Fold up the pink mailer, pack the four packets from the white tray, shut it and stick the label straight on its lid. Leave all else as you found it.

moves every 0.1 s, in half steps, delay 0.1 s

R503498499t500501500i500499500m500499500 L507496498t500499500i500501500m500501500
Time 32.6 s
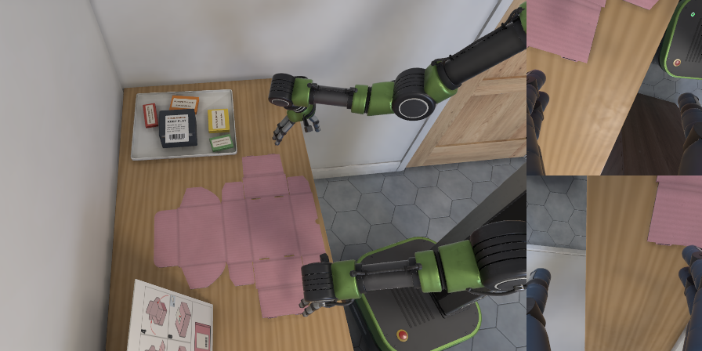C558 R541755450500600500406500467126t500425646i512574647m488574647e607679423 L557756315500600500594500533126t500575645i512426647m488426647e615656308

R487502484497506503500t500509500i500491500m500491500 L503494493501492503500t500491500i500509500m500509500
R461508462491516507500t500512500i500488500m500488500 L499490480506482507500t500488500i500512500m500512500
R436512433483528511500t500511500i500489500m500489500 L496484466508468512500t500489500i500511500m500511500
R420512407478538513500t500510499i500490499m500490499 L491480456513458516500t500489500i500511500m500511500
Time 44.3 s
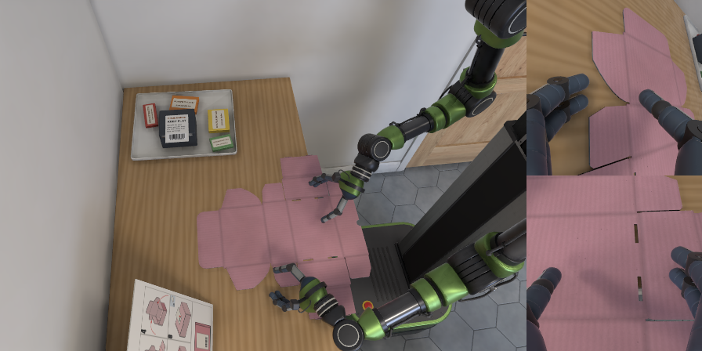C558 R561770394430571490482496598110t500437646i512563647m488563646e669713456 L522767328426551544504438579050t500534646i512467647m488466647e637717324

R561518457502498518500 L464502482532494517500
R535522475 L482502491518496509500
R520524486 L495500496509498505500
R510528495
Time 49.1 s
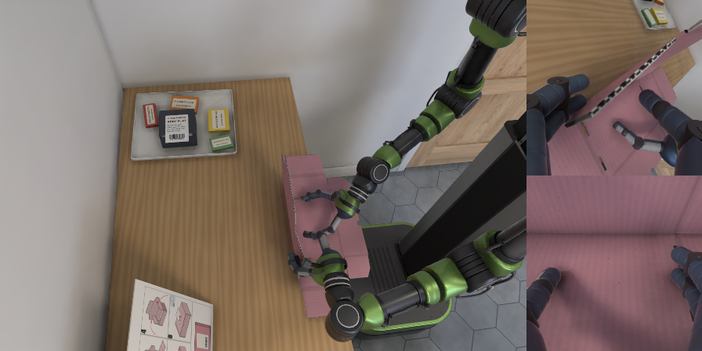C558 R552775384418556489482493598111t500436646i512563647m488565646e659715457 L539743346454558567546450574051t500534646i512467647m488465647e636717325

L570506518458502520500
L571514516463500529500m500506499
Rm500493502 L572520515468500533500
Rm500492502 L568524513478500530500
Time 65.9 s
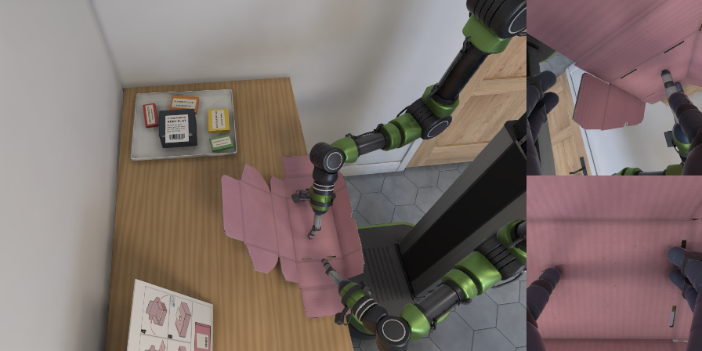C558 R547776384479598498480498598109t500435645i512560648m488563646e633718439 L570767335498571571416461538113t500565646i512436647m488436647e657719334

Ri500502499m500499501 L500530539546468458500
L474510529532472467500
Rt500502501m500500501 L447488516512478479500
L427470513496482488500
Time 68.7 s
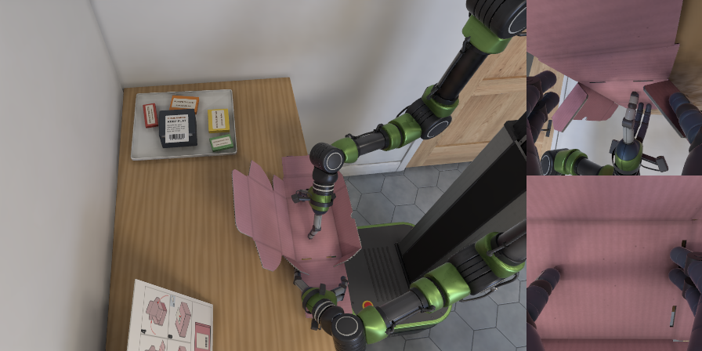C558 R547776384479598498480498598110t500435645i512562647m488563646e633718439 L555769335516567573403498524113t500566646i512436647m488436647e637717324

L519506591506468513500
L504506589505474508500
L495506586505480504500t500498500
L490506582504486500500
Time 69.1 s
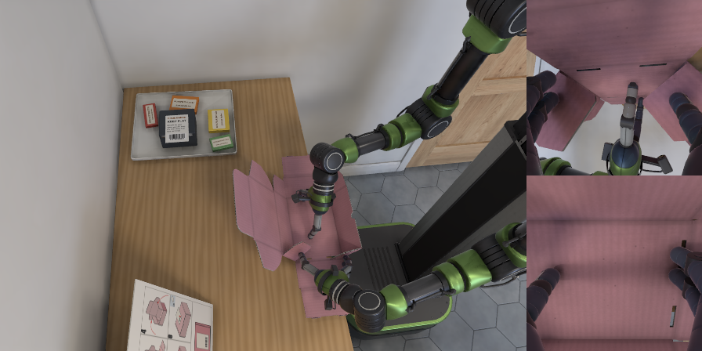C558 R547776384479598498480498598110t500435645i512562647m488563646e633718439 L558770348499565576401490508113t500565646i512436647m488435647e654719332

L489508575505490498500
L483508551m500502500
L481508523
L486504486t500501500
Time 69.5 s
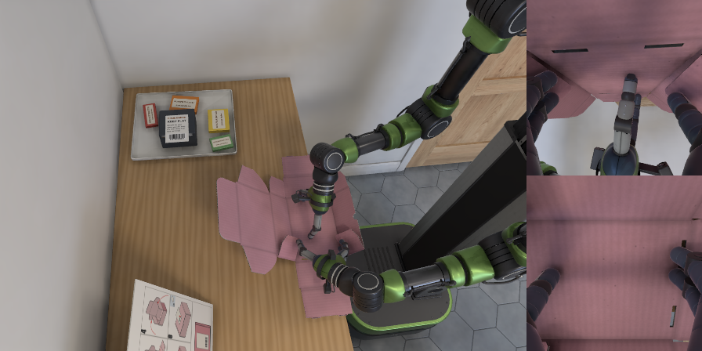C558 R547776384479598498480498598110t500435644i512562647m488563646e633718439 L556771359496564577400491502110t500564646i512437647m488436647e658719333

L497498458500502500500m500499500
L505494438498504499500t500502500m500499500
L507492430499506497500i500498500
L504492427497510492500i500499500
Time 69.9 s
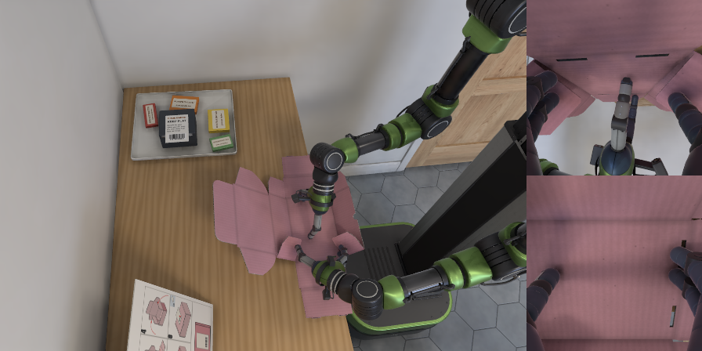C558 R547776384479598498480497598110t500435644i512562647m488563646e633718439 L556770352497564577400491503111t500565646i512437647m488436647e656719333

L499490429495514490500
L496492449
L496496471498508495500
hold
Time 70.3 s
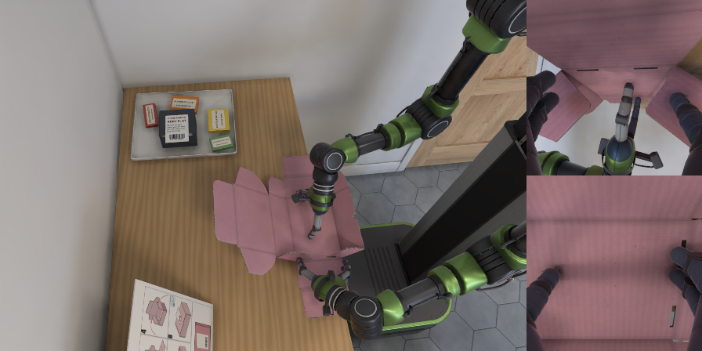C558 R547776384479598498480497598110t500435644i512562647m488563646e633718439 L556769342503565576401495509113t500566645i512435647m488436647e650719331

L499500497499502497500
hold
hold
L531496482514490503500t500496500i500504500m500504500
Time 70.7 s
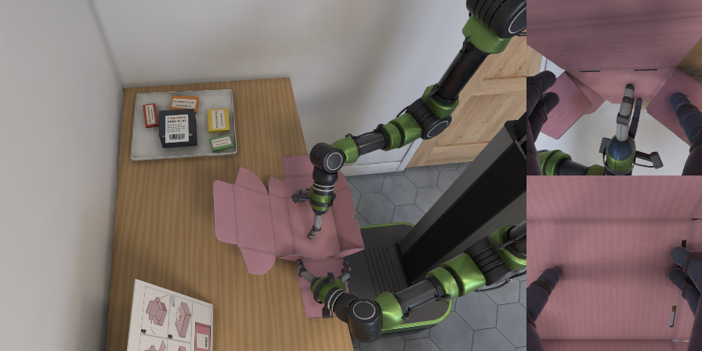C558 R547776384479598498480497598110t500435644i512562647m488563646e633718439 L556769341505565576401496510113t500566645i512435647m488436647e649719330

L562494462528480506500t500488500i500512500m500512500
L594498446542468508500t500488500m500512500
L603506439551462511500t500488500i500511500m500512500
L600518440556460511500t500488500i500511500m500512500
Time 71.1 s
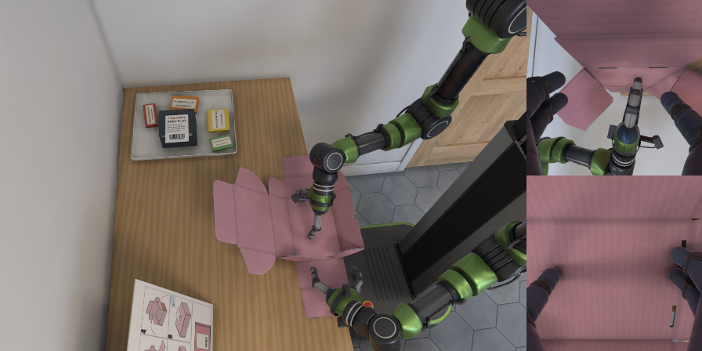C558 R547776384479598498480497598110t500435644i512562647m488563646e633718439 L566768335494553584400492498092t500555646i512446647m488447647e655719333

L592526445560458512500t500488500i500512500m500512500
L580532453560458510500t500488500i500512500m500512500
L574534462560458510500t500488500i500512500m500512500
L566536472559456508500t500489500i500512500m500511500
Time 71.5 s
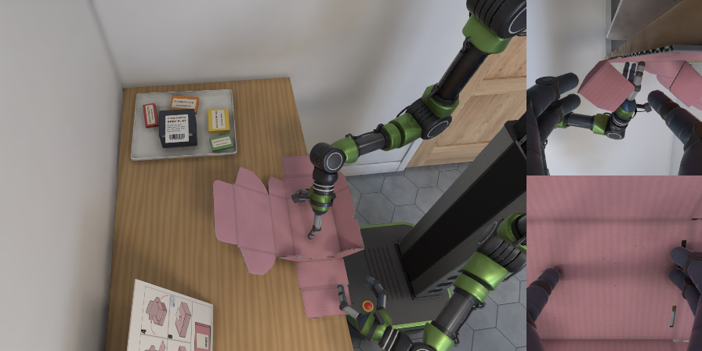C558 R547776384479598498480497598110t500435644i512562647m488563646e633718439 L580771327471523593404491473065t500541646i512459647m488460647e659718339

L560536484559454508500t500494499i500504499m500505499
L546542498557454507500t500497500i500502500m500502500
L530548511555454508500t500496499i500503499m500503499
L511554517549458506500t500488498i500510499m500509499
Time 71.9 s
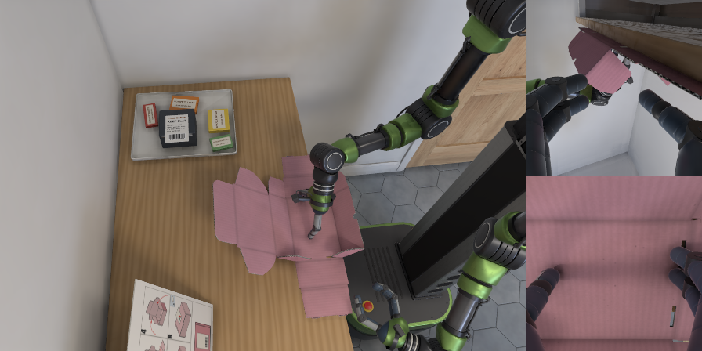C558 R547776384479598498480497598110t500435644i512562647m488563646e633718439 L589776324448492585415500448050t500533645i512466646m488467646e657718340

L491554518539464504500t500498500i500502500m500501500
L466540511525476501500t500493499i500506500m500506500
L452518503511488500500t500506501i500498501m500497501
L456482496496504500500
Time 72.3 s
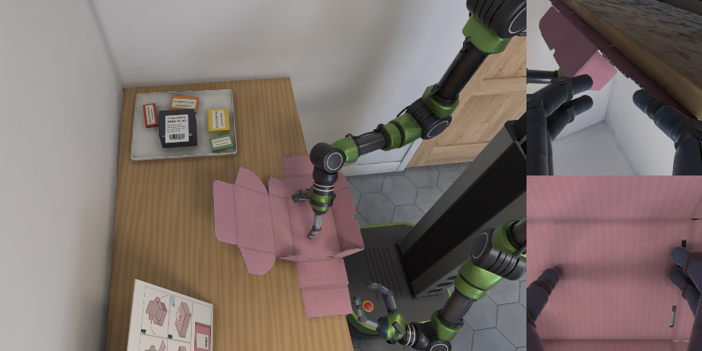C558 R547776384479598498480497598110t500435644i512562647m488563646e633718439 L587783326434474571425510434038t500527644i512471646m488472646e654719334

L472452494481518504500
L486440491472530506500i500498500
L493442491466538511500
L493448491463542512500
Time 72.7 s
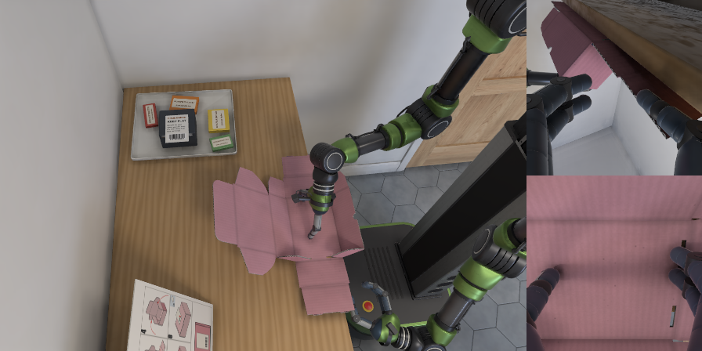C558 R547776384479598498480497598110t500435644i512562647m488563646e633718439 L583778325440478577421505439045t500531645i512470647m488470647e655719335

L489452496462544511500t500501501
L485450501459546512500
L482450508459546512500
L479448516459546512500
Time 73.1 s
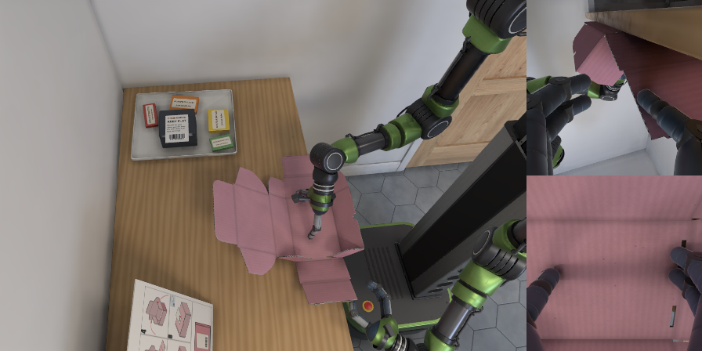C558 R547776384479598498480497598110t500435644i512562647m488563646e633718439 L582769324464495593408487464046t500532646i512469647m488469647e655719334

L476448523460544510500
L475448533459544508500
L474450541458544503500t500501500
L474454552460546499500
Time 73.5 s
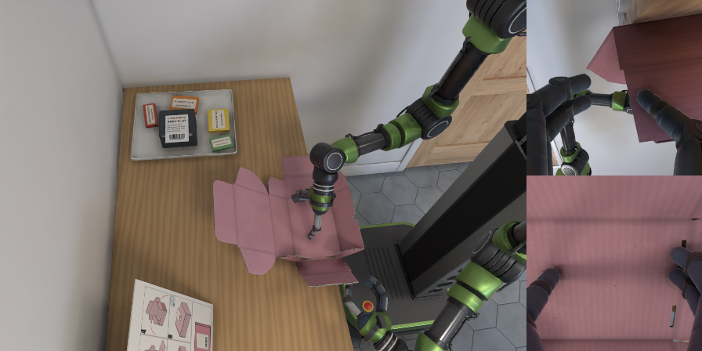C558 R547776384479598498480497598110t500435644i512562647m488563646e633718439 L579761328488516598403476492046t500532646i512469647m488469647e654719333

L473458560462544498500
L473466571467540496500
L474476578471536497500
L476484585475532497500
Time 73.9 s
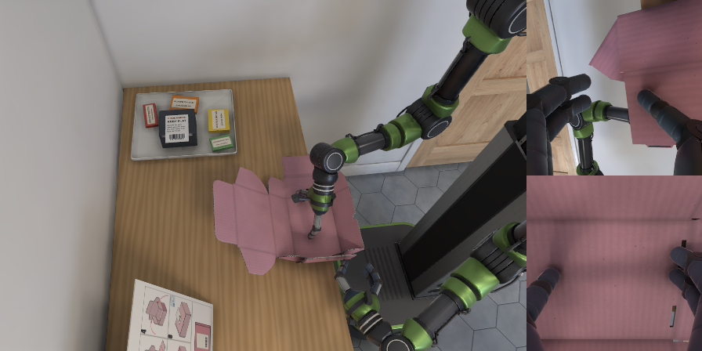C558 R547776384479598498481497598110t500435644i512562647m488563646e633718439 L576755338511536593404478520046t500532646i512469647m488469647e654719332

L478490579480528497500
L491490529486518497500
L507490471t500501499
L524490426
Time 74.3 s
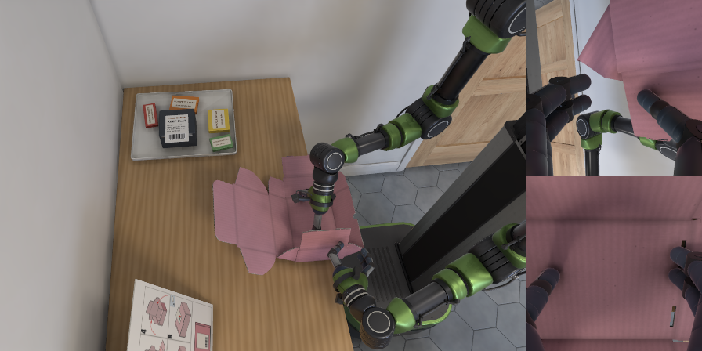C558 R547776384479598498481497598110t500435644i512562647m488563646e633718439 L574753347525545586408483535046t500532646i512469647m488469647e652719331

L538494407500502500500
L553500411
L570504424
L588502450t500500501
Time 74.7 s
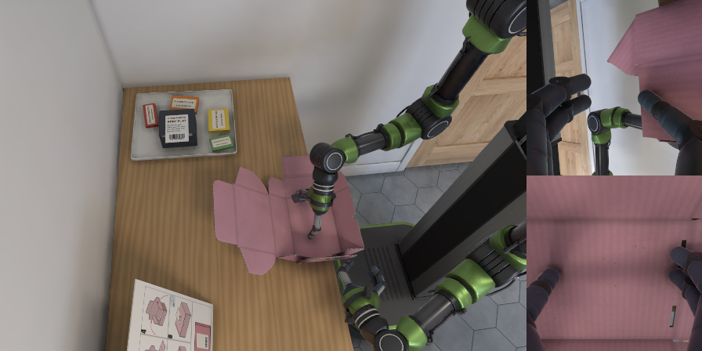C558 R547776384479598498481497598110t500435644i512562647m488563646e633718439 L580753333525545586408483536047t500533645i512469647m488469647e650719330

L596496473
L575494490t500499501
Lt500499500
hold
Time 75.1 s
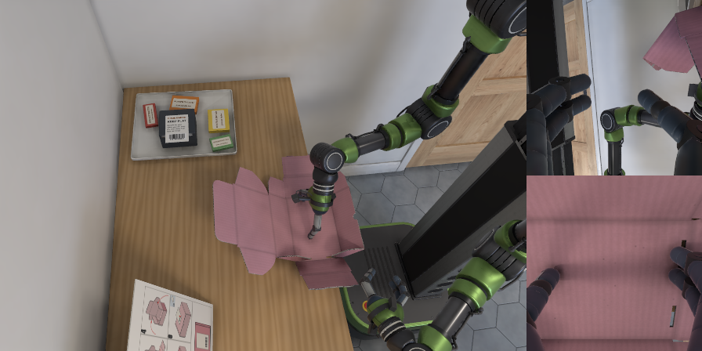C558 R547776384479598498481497598110t500435644i512562647m488563646e633718439 L594752328525545586408483536046t500532646i512469647m488469647e655719334

hold
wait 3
L497502501
L496502500
hold
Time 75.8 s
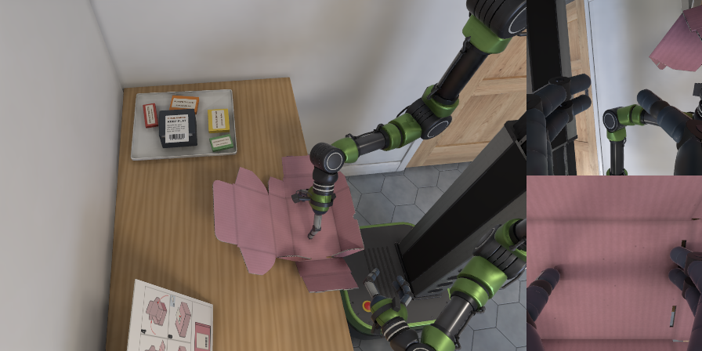C558 R547776384479598498481497598110t500435644i512562647m488563646e633718439 L595752328526545585408483536046t500532645i512469647m488469647e656719335

L496502500
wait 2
R502512505t500501501i500501500m500500501 Lt500509500i500492500m500491500
R503494503t500500501m500501501 L497500503t500517500i500483500m500483500
R502478505t500499501i500503500m500502501 L494500504497500501500t500522500i500478500m500478500
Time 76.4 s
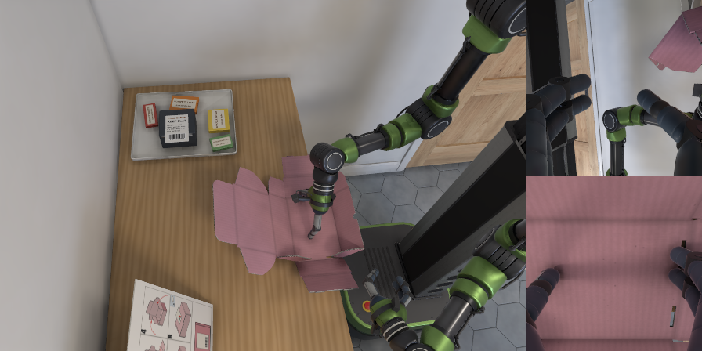C558 R547776384479598498481497598110t500435645i512562647m488562646e633718439 L595752328526545585408483536048t500533645i512468647m488468647e656719335

R506462511497504497500 L491496512496502505500
R516456536489514489500m500502500 L480490531485512516500
R529462565481526478500 L463482552474520529500
R537470589474538468500 L448476570464528538500
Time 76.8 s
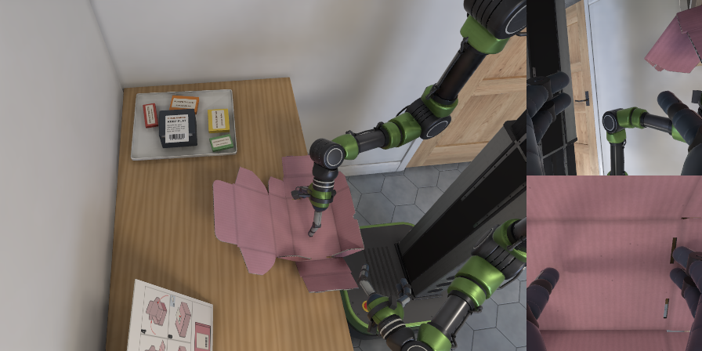C558 R548772386481598497483499599114t500434645i512565647m488565647e635719439 L592752329526548584410482539089t500554646i512447647m488448647e656719335

R541476601469542463500 L440474580458532542500
R538480602467544462500 L436474583458534544500
R538484598468546460500 L436474583457536546500
R536490591468546460500 L437476581459538546500
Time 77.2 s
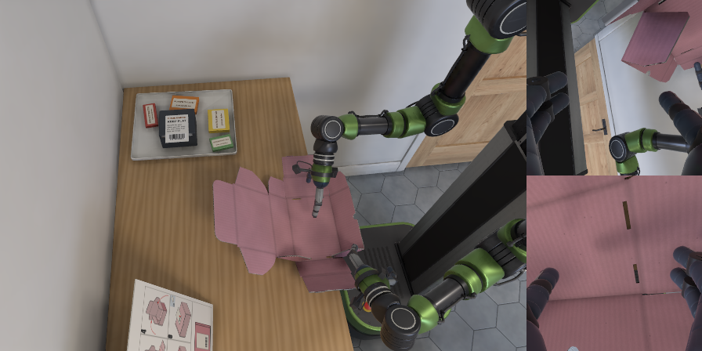C558 R554767400497599484505516599114t500434645i512565647m488565647e642719442 L584749340527570567422475558091t500555646i512446647m488447647e658719335

R534494584468546460500 L438480579459538546500
R532502572466546459500 L438486577459538546500
R528508560466546459500 L439492575459538546500
R525514546466546459500 L439502571461538547500
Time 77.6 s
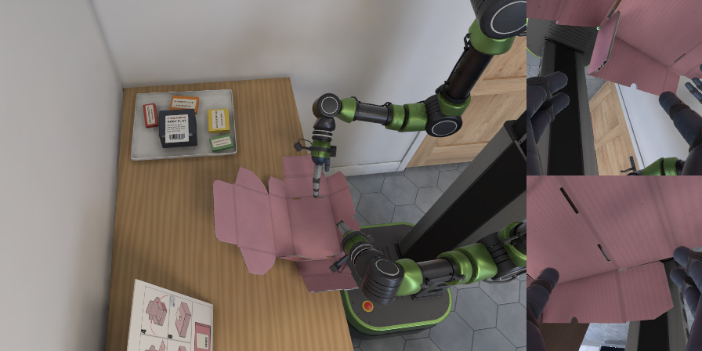C558 R560766413512593465535529589114t500434645i512565647m488565647e645718441 L574746352519588543443474578091t500555646i512446647m488447647e656719332

R521520534468546460500 L441514565461538547500
R518524520468544460500 L444530556461538547500
R512526507468544460500 L447548548462538548500
R508526497468546460500 L451566539462538548500
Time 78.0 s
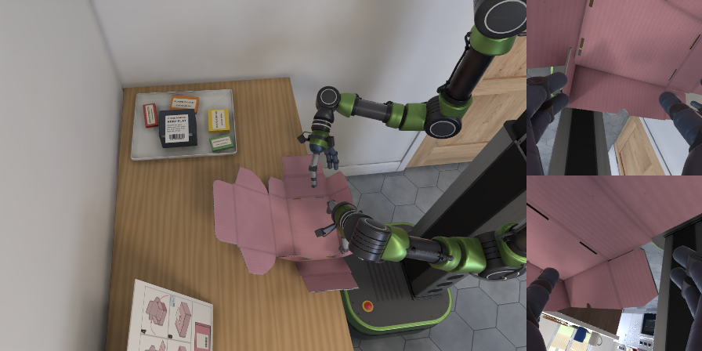C558 R564768419520581444562534571114t500434645i512565647m488565647e646718439 L563748362502598520467482593091t500555646i512446647m488447647e652719332

R502526488468546460500 L451578533464538548500
R500526483469544463500 L458582527468536545500
R499526480472540468500 L464576521472532541500
R499518485481528478500 L476554512480522529500
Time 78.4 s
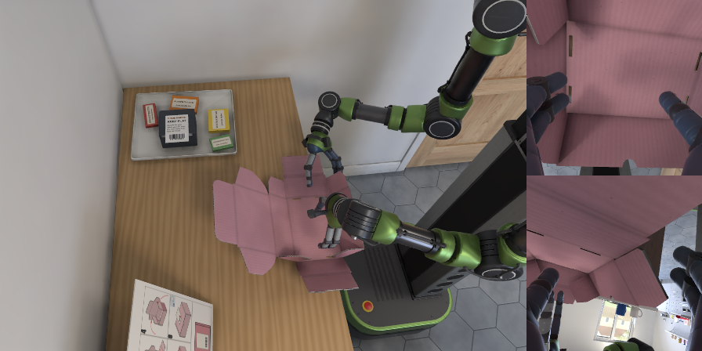C558 R564772417520564426584528547114t500434645i512565647m488565647e646718439 L555760368479598502491496599091t500555645i512446647m488447647e652719332

R502510490
hold
hold
hold
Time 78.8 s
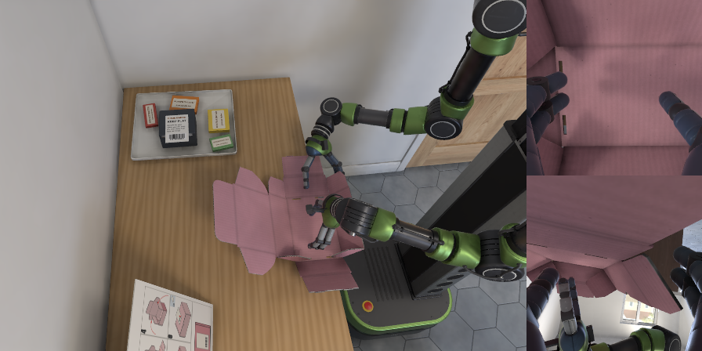C558 R564774415516556419591523534114t500434645i512565647m488565647e647718438 L551766369467594497500504600091t500555645i512446647m488447647e653719332

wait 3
L504498500
hold
L504498500
hold
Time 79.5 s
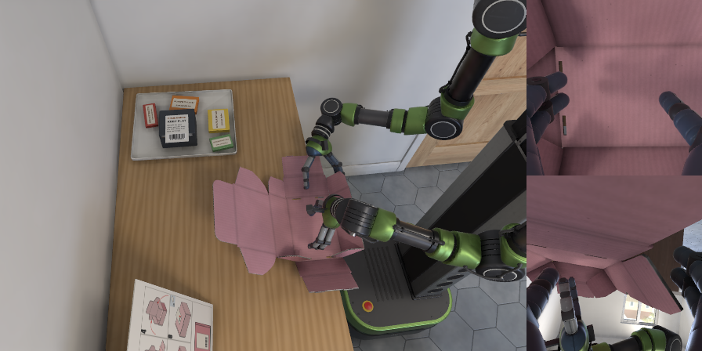C558 R564774415516556419591523534114t500434645i512565647m488565647e647718438 L551766369467594497500504600091t500555645i512446647m488447647e653719332

hold
Rt500501500i500499500m500499500 L503520499
L504542501
R502500501 L504556501
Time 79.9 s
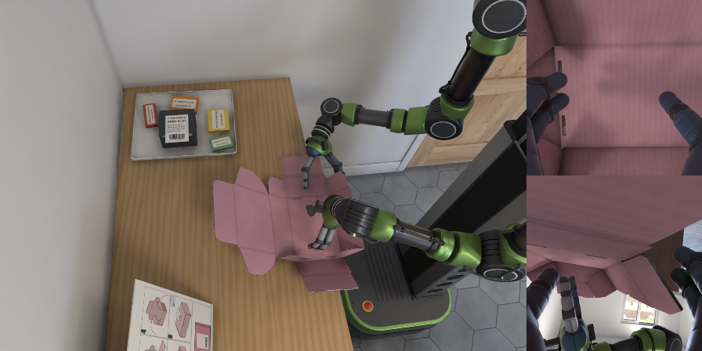C558 R564774415516556419591523534113t500435646i512565647m488564647e647718438 L551768369467594497500504600091t500555645i512446647m488447647e654719332

L504558501
L502550501
R497496501 L503538499
R478480500501504498500 L503528499
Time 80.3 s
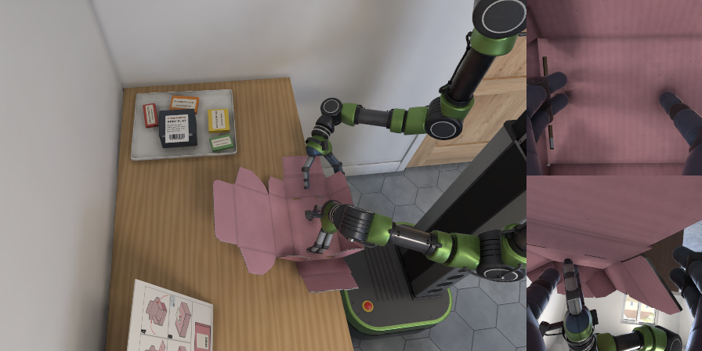C558 R564774415516556419591523534112t500435646i512564647m488564647e647718438 L552775370466594497500504600091t500554645i512446647m488446646e654719332

R453464495501508496500
R435452484506512496500
R430448469510514497500
R440454449513516499500 Lt500502501m500502502
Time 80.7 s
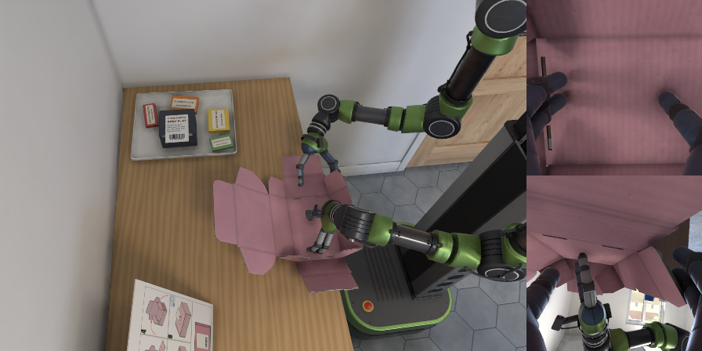C558 R557769415514557419593521531112t500435646i512564647m488565646e645718439 L552775370466594497500503600091t500554645i512446647m488444645e653719332

R456462432513514499500 Lt500503501m500503502
R477480425512512496500
R492498431508508495500 Lt500504500
R490504470505502493500m500497501 Lt500504500m500503502
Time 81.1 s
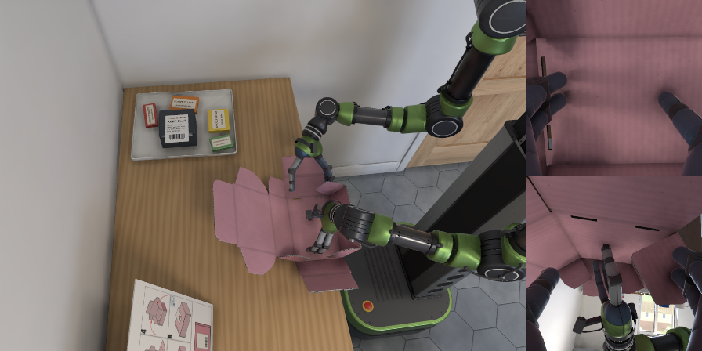C558 R551764405510563423595517526113t500435646i512564647m488566646e646718440 L552775370466594497500503600091t500554646i512446647m488445646e653719332

R480504518503496493500 Lm500503502
R468500561504492491500m500496501 Lm500503502
R462500582504490491500 Lt500504500
R456498592504486489500 Lm500503502
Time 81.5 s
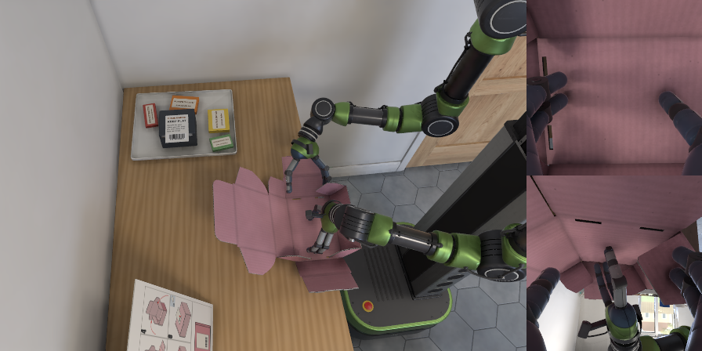C558 R548765407514564424595513528112t500435646i512564647m488563647e642719441 L552775370466594497500503600091t500554645i512446647m488445646e653719332

R454500594505484487500m500501500
R447502593506482483500
R445508588510480480500 Lm500504502
R447524572512478479500 Lt500504500
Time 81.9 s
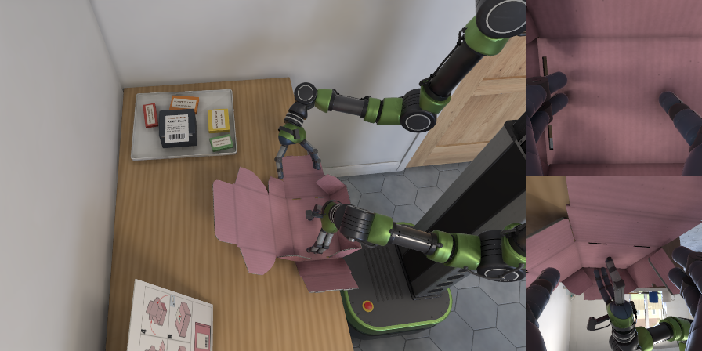C558 R541765422525564427593505536112t500435646i512564647m488563647e628718445 L552775370466594497500504600091t500554645i512446647m488446646e653719332

R455540551514478480500
R468550518515480484500
R482548485512484490500 Lt500505500
R504528461508490497500
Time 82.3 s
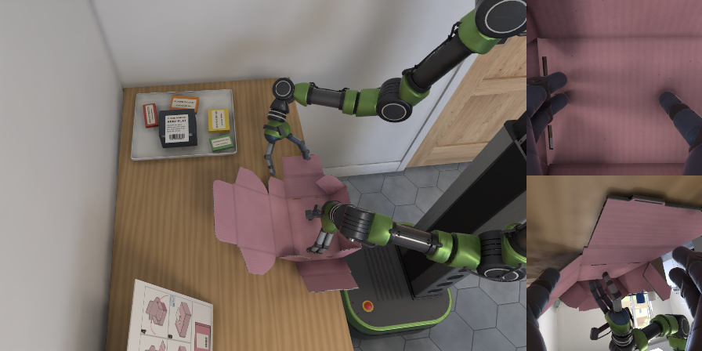C558 R535771430539565435588493547112t500435646i512564647m488564647e610714450 L552775370466594497500504600091t500554645i512446647m488445646e653719332

R526504448502496505500
R549484450495504513500 Lm500504503
R565472452491512518500
R572478446490520522500 Lt500505500
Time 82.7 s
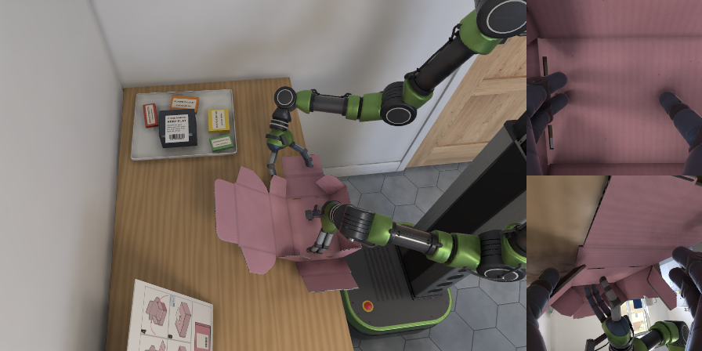C558 R539772423539567437588495548112t500435645i512564647m488564647e613715448 L552775370466594496500504600092t500555646i512446647m488446647e653719332

R570490435488528521500 Lm500504502
R561500425489532517500
R548506420489532511500 Lt500506500m500504501
R532506416492526505500
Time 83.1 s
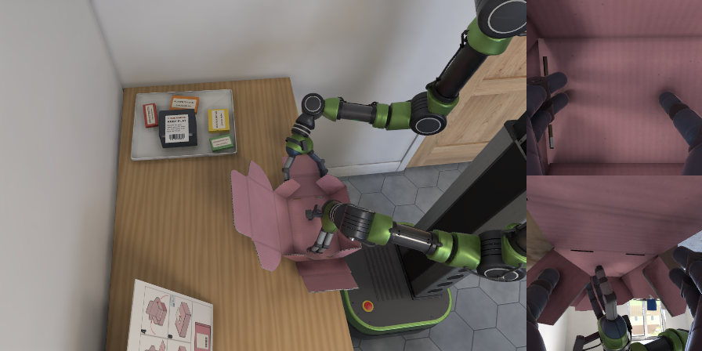C558 R550770412521567429594507534113t500434645i512564647m488564647e635719442 L552775370466594496500504600091t500555646i512446647m488446647e653719332

R520508415495518502500
R510508418496512499500
R503508424497510497500
R493508446 Lm500504501
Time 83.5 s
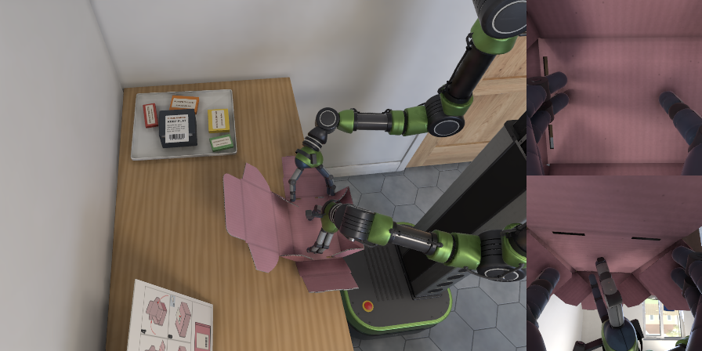C558 R553771400513565425597509524113t500435645i512564647m488565647e646718441 L552775370466594496500504600091t500555646i512446647m488446647e653719332

R487508473
R485504518 Lt500506499
R486498553498498499500
R487492579501494498500 Lm500503501
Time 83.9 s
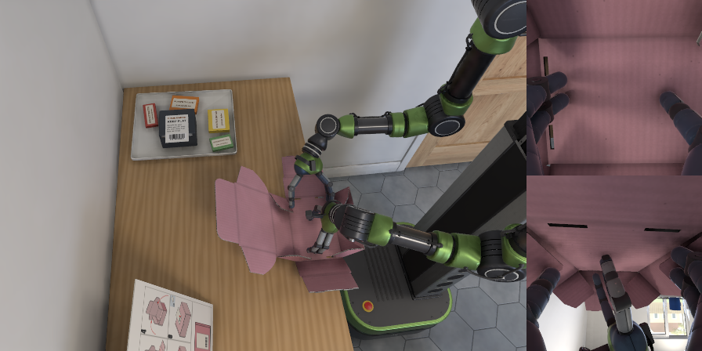C558 R551771397512564424597509522111t500435646i512563647m488564647e646718441 L552775369466594496500504600092t500556646i512446647m488447647e653719332

R484490588504488495500i500502500
R476488590508484490500i500501500
R468488589509478486500
R462488588512476485500
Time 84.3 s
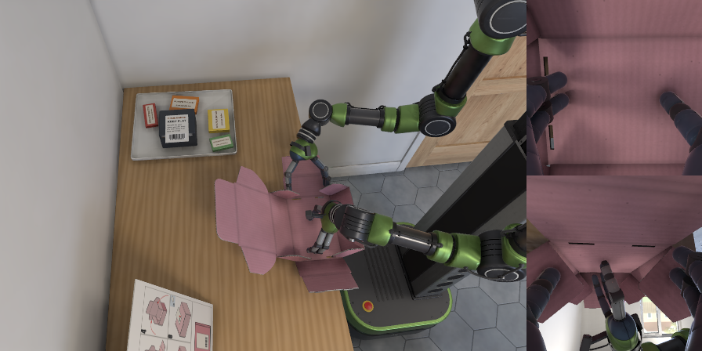C558 R549770410518565426596506528112t500435646i512565647m488564647e641719441 L552775369466594496500504600092t500555645i512446647m488446646e653719332

R462488584512476485500 Lt500505500
R470492561510482491500
Lm500502502
hold
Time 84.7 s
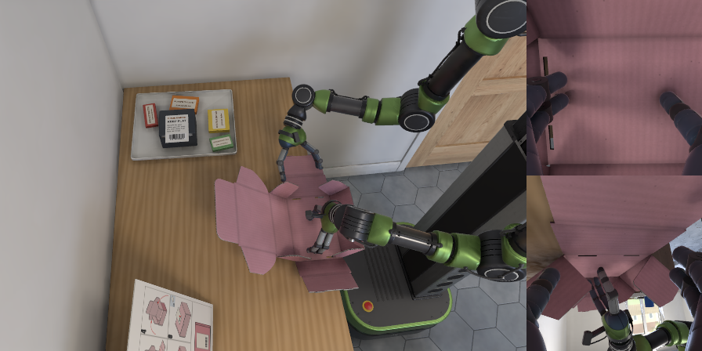C558 R544768422530568433592498539112t500435646i512565647m488564647e627718445 L552775369466594497500504600092t500555645i512446647m488446646e653719332

hold
R497500501
hold
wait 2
R496502499
